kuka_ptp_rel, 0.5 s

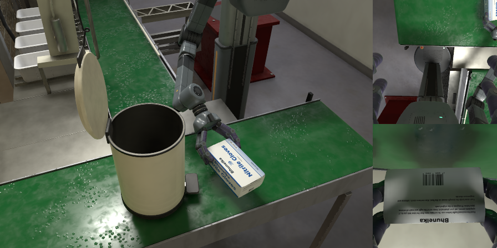R joints -21 13 26 94 -109 39 23, 591 -431 959, 84 16 -53, -21 98 -5, 114, tips 22 -68 176, 22 66 176, -22 66 176, -22 -68 176. L joints 145 25 -111 89 -41 97 -32, 453 -23 1556, 0 0 -100, 0 -100 0, 151, tips 22 88 176, 22 -88 176, -22 -88 176, -22 88 176. Torso joints 867. Camera 1318 -864 1864, -69 27 -67, 36 93 0

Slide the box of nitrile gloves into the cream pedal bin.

R: PTP_REL {A1 -3.39, A2 13.39, A3 4.09, A4 14.49, A5 -9.37, A6 14.87, A7 10.55}
R: GRIP(99.9)
L: PTP_REL {A1 0.01, A2 0.05, A3 0.00, A4 0.06, A5 -0.01, A6 -0.01, A7 0.01}
